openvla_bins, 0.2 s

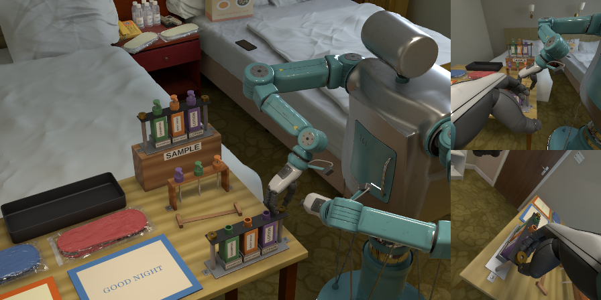R 161 169 1665, 0 83 56, -89 26 -38, 20, tips 7 28 124, 24 65 125, 6 60 124. L 263 161 1480, 38 33 86, 81 34 -49, 58, tips 15 -10 124, 24 -83 125, 7 -83 125. Base. Camera 1220, -1 -83 -56

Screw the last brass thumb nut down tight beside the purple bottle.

128 128 128 128 128 128 78 131 123 128 128 132 128 128 134 128 128 128 128 128 128 128 155 128 128 128 128 128 128 128 128 128 128 128 128
